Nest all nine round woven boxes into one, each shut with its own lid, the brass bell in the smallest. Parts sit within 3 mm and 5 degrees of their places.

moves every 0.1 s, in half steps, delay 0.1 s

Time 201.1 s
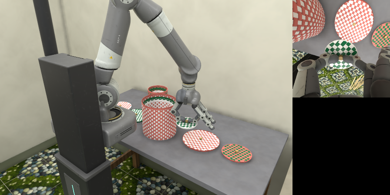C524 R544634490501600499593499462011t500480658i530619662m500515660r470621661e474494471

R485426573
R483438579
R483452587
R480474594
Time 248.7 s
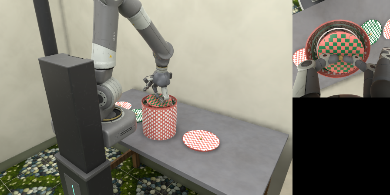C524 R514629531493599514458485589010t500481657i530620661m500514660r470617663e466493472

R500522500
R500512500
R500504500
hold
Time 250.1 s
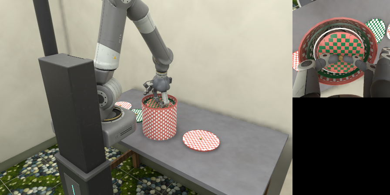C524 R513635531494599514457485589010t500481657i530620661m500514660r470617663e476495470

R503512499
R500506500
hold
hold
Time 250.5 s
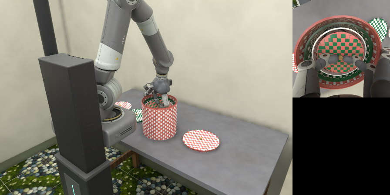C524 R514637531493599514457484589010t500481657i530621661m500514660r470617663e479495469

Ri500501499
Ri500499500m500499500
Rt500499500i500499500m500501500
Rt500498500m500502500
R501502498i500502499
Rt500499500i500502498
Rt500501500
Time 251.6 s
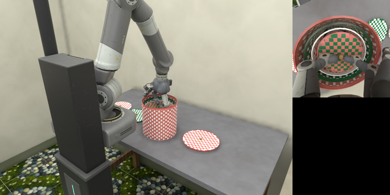C524 R514638531494599514457485589014t500480658i530623658m500517660r470620660e479495469

Rr500503498
hold
Rr500501499
hold
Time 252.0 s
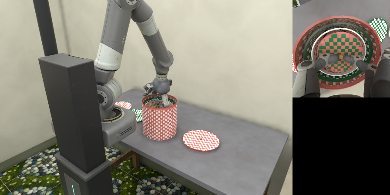C524 R514638531494599514457485589014t500480658i530624657m500517660r470625657e478495469

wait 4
Rr500504496
hold
Rr500505495
hold
Rr500505494
Rr500505494
R499502502r500505494
Rr500505494
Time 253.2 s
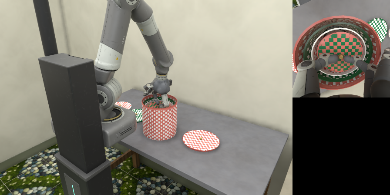C524 R514638531494599514457485589014t500480658i530624657m500517660r470623659e479495470

R499502502r500505493
Rr500505493
Rr500505493
Rr500504495
Rr500502498
Rr500501499
Rt500504500m500496500
Rt500505500m500495500
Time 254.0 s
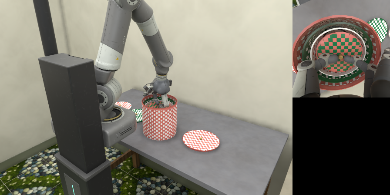C524 R513638532494599514458485589014t500480658i530624657m500517660r470623659e479495470

Rm500495500
Rt500499500m500498500
Rt500500499i500499501m500498499r500501499
Ri500498502r500499500
Ri500497503r500499501
Rt500501500
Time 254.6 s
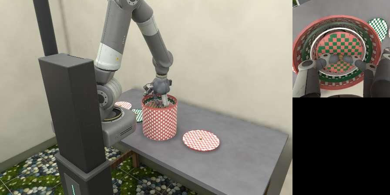C524 R513638532494599514457484589008t500482658i530622660m500514660r470621661e479495470

Ri500498502
Rr500499500
Rm500498499
Ri500499501r500499501
R500494500r500497502
R500488500
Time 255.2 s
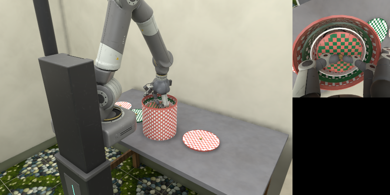C524 R513638532494599514457485589008t500482658i530620661m500513660r470620661e478495470

R500486500r500498501
R501488498t500501500r500500501
Rm500499500
R500496500r500499501
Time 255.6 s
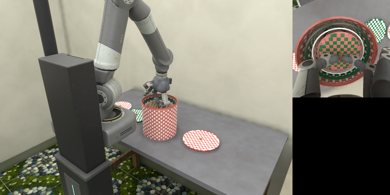C524 R513635531494599514458485589006t500483658i530620661m500512659r470617663e475494470

Rt500505500i500505496m500496501r500507494
Rm500496501r500508493
Rt500505500m500496500
Rt500504500
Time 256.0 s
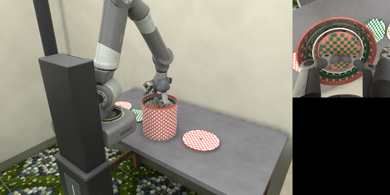C524 R513635532494599514457485589000t500486658i530622660m500509660r470622660e475494470

Rt500500499i500502498
Rt500500499i500500499m500497499r500497502
Ri500499501r500495504
Ri500501499r500495504
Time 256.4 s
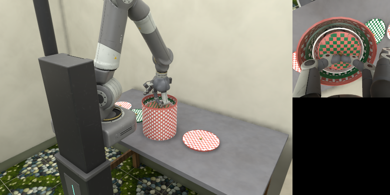C524 R513635532494599514457485589000t500487658i530619662m500508660r470621659e475494470

Rt500499500i500504497m500501499r500499501
Rt500495500i500504496m500507500r500503498
Rt500492501i500504496m500511500r500505496
Rt500493500
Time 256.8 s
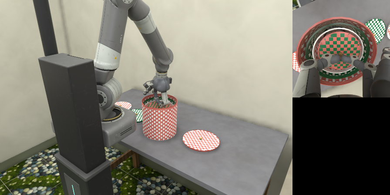C524 R513635532494599514457485589007t500483658i530623658m500513660r470623658e475494470

hold
hold
Rm500501500
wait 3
R500506500
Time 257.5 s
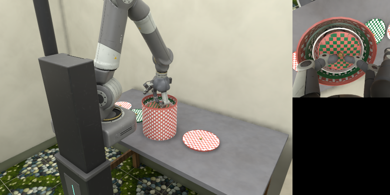C524 R513635532494599514457485589016t500479658i530624657m500519660r470625657e475494470

R499512502
R499516502
R500514500
R500508500
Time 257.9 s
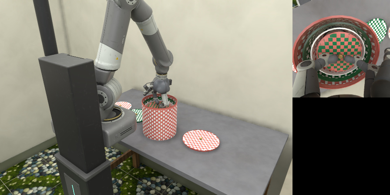C524 R514638532494599514457485589017t500479658i530624657m500519660r470625657e479495470

hold
hold
hold
Rt500505500m500495500
hold
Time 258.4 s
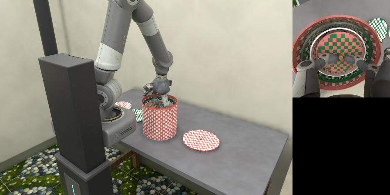C524 R513638532494599514457485589015t500480658i530624657m500518660r470625657e479495470

Rt500505500m500495500
Rt500499500m500495500
Rt500499500i500499501m500498499r500499501
Ri500497503r500496503
Rt500501499i500495504r500495504
Ri500495504m500500499
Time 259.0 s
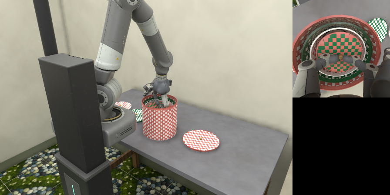C524 R513638532494599514457485589009t500481658i530623659m500514660r470622659e479495470

Rr500498502
Rr500498502
Ri500499501m500498500
hold
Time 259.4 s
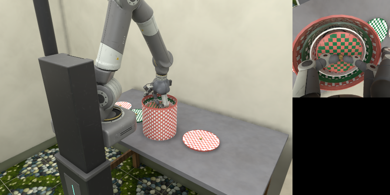C524 R513638532494599514457485589009t500482658i530619662m500514660r470619662e479495470

R501500498
R501500496
R501500496m500499499
Rt500501500
Rt500501500m500499499
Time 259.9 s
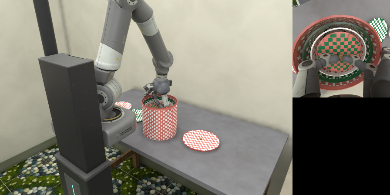C524 R514638531494599514457485589008t500482657i530618662m500513660r470619662e479495470

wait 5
Rt500499500i500503498m500502500r500502498
Rt500498500i500505496m500504500r500504497
Ri500505496m500505501r500504496
Rr500504497
Rt500499500i500502498
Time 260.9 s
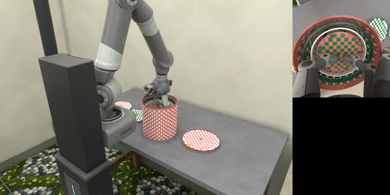C524 R514638531494599514457485589012t500481658i530623659m500517660r470623659e479495470

hold
hold
R500482500
R500464500
R498442499i500504497
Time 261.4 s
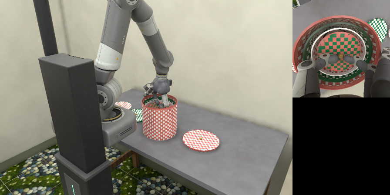C524 R514635531494599514458485589014t500481657i530622659m500518660r470625657e474494470

R496428505
R478430529498500499500i500502498
R458444552496502499500
R444468570496502501500
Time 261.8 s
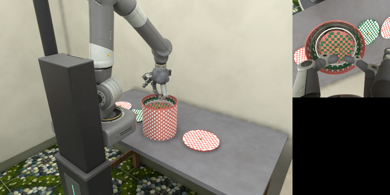C524 R511622534495599514458485589014t500480657i530625657m500518660r470625657e457492475

R437490579496502501500
R440500575496502501500
R441502573498502499500e581504488
R445508568498502499500e602512495
